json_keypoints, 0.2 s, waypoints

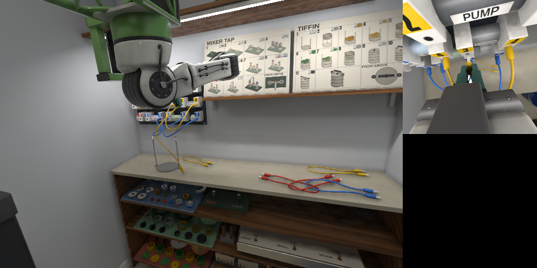R 876 202 378, 59 -1 -80, -1 -100 0, 14. Base. Camera -94 -295 476, 90 34 -26, 34 -94 -7
{"arm": {"points": [804.3, 203.4, 474.8, 875.7, 218.9, 378.2, 875.3, 185.3, 378.3]}, "base": [0.0, 0.0, 0.000]}

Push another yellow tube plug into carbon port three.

{"arm": {"points": [811.8, 203.0, 475.4, 883.1, 211.8, 378.8, 882.9, 191.8, 378.9]}, "base": [0.1, 0.0, 0.000]}
